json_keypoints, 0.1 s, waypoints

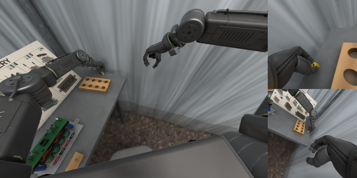R 464 -164 226, 0 1 -100, 71 71 1, 21, tips 13 23 104, 20 56 105, 5 57 105, -8 34 55, -18 33 50. L 690 120 24, 0 0 -100, -61 79 0, 3, tips 13 -28 105, 13 -51 106, 5 -36 62, -8 -34 55, -18 -33 50. Base. Camera 126 -16 508, 59 -11 -80, -19 -98 0
{"right": {"points": [463.8, -164.8, 346.0, 449.3, -178.4, 225.9, 478.4, -149.2, 226.1], "thumb": [12.5, 22.7, 103.8], "index": [20.2, 56.3, 104.9], "middle": [4.8, 56.6, 105.0], "ring": [-8.0, 34.2, 55.4], "little": [-17.6, 32.6, 49.8]}, "left": {"points": [690.1, 120.4, 143.9, 682.6, 129.4, 23.9, 696.9, 110.9, 23.9], "thumb": [12.8, -27.8, 104.8], "index": [12.9, -51.1, 105.7], "middle": [5.3, -36.5, 62.4], "ring": [-8.2, -34.0, 55.4], "little": [-18.0, -32.9, 50.2]}, "base": [0.0, 0.0, 0.000]}

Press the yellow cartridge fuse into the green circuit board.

{"right": {"points": [463.9, -164.3, 345.8, 449.6, -177.9, 225.7, 478.4, -149.0, 225.9], "thumb": [12.7, 22.5, 103.8], "index": [20.2, 54.7, 104.9], "middle": [4.8, 56.1, 105.0], "ring": [-8.0, 34.3, 54.7], "little": [-18.3, 33.5, 49.5]}, "left": {"points": [690.3, 120.4, 144.2, 683.5, 128.6, 24.2, 696.4, 112.0, 24.2], "thumb": [12.8, -33.8, 102.8], "index": [13.9, -45.1, 103.7], "middle": [5.3, -36.5, 59.4], "ring": [-8.2, -34.0, 52.4], "little": [-18.0, -32.9, 48.2]}, "base": [0.0, 0.3, -0.001]}
